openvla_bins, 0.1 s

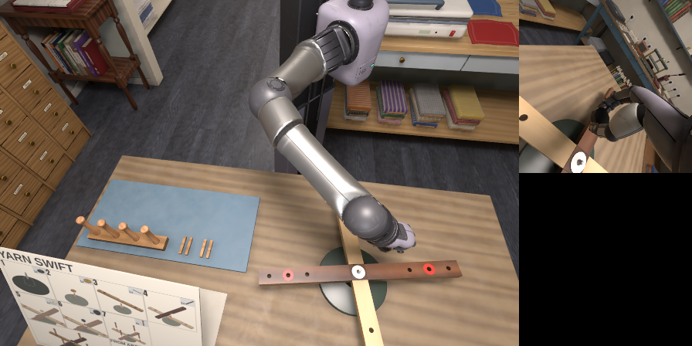R 280 155 616, 4 56 83, 100 -5 -2, 25, tips 13 19 104, 20 57 105, 5 58 105, -8 36 47. Base. Camera 756, -5 -56 -83

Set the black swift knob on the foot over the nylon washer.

121 135 129 127 125 122 33 128 128 128 128 128 128 128 128 128 128 128 128 128 128 128
